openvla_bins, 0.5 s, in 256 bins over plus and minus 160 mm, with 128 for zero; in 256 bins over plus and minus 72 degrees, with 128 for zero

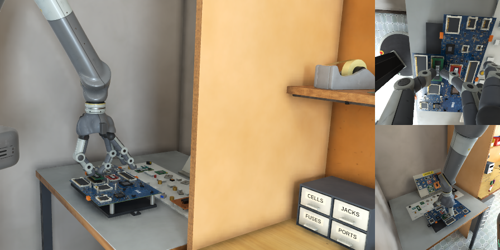R -281 134 1170, -4 98 18, 81 -7 58, 7, tips 0 -15 176, 30 111 168, 0 16 178, -30 111 168. Base. Camera 437, 4 -98 -18

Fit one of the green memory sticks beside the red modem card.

128 138 130 128 128 128 0 128 128 128 128 128 128 128 128 128 128 128 128 128 128 128
